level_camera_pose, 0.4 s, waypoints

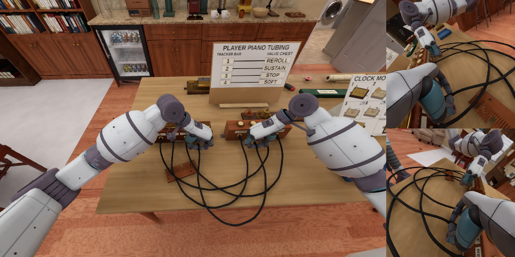R 285 562 362, 5 100 -4, -100 5 2, 0, tips 25 45 132, 27 69 135, 9 56 79. L 28 561 353, -5 100 -5, -99 -5 -10, 0, tips 25 -43 134, 28 -68 135, 9 -56 79. Base. Head -8 50. Camera 1402, 0 77 64, 100 0 0
R571641340505600496400505502000t500500500i500500500m500500500 L507640338495600495401495490000t500500500i500500500m500500500 B500500500 E500500

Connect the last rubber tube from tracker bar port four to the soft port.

R572640345506600493400506498000t503518490i505481487 L507641343495600492400495493000t503484494i505522481m500501501
